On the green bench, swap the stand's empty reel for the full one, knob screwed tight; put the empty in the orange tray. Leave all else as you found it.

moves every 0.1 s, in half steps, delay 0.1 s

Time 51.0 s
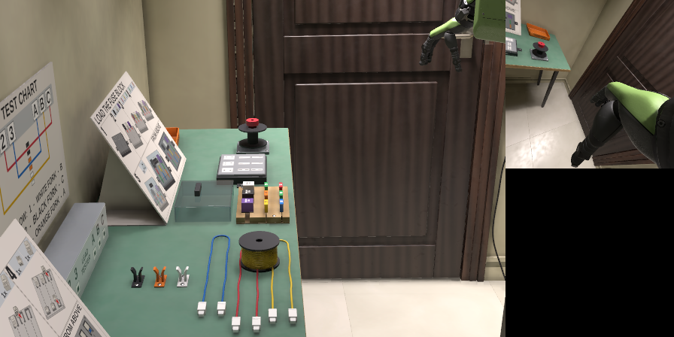C522 R628623731500600499435500576096t515488623i521606624m504606625r487607622e674509727

hold
B503500499
B511500495
B521500490
B532500485
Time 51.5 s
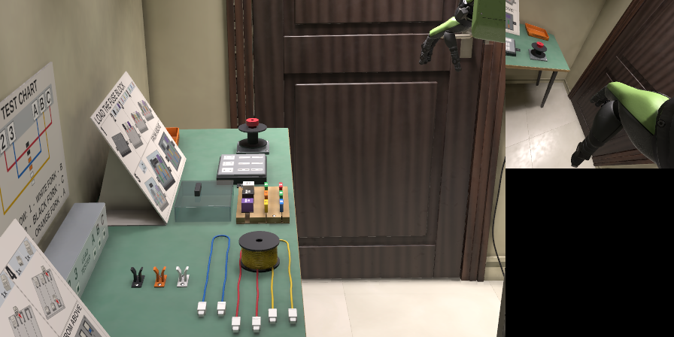C522 R628622734500600500436500577096t515488623i521606624m504606625r487607622e673509730

B542499481
B550499476
B557499474
B562498472
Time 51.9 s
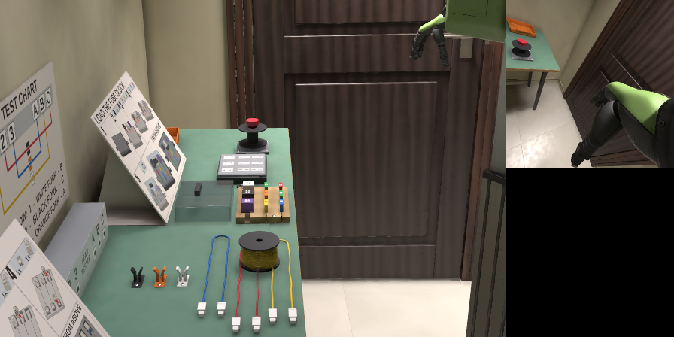C522 R623622752500600500442500581096t515488623i521606624m504606625r487607622e668509744

B565498469
R500502502 B567498470
B568498470
B567498470
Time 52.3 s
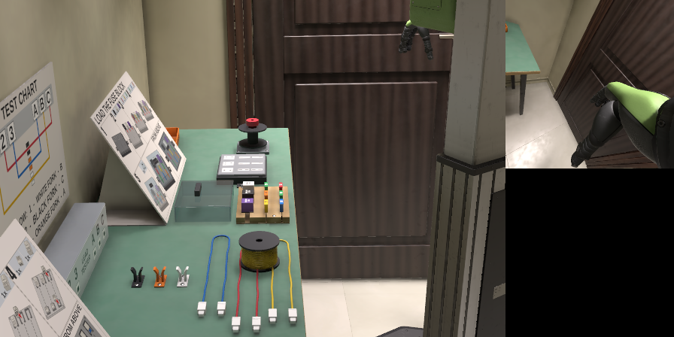C522 R619623776500600500450500586096t515488623i521606624m504606625r487607622e664509765

B562498472
B557498475
B550499478
B541499482
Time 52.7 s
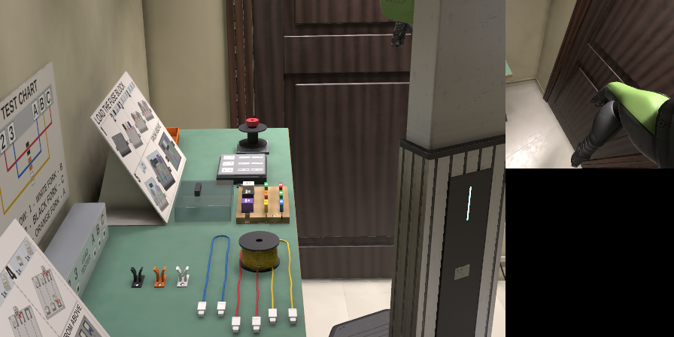C522 R617623798500600499457501590096t515488623i521606624m504606625r487607622e661509783

B532499485
R501496496 B523500490
B511500497
B503500501
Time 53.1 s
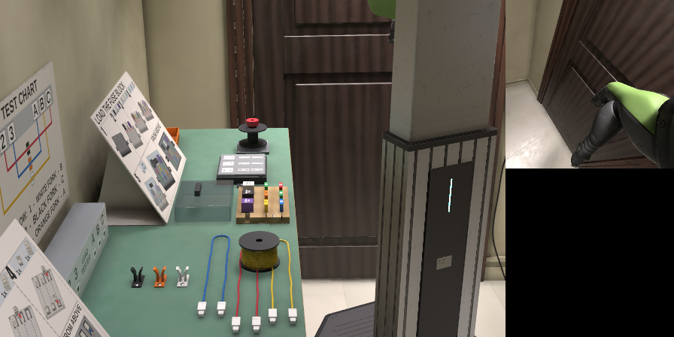C522 R616623808500600499459501591096t515488623i521606624m504606625r487607622e660509790

B499500506
B499500514
B500500523
R497502503 B500500531
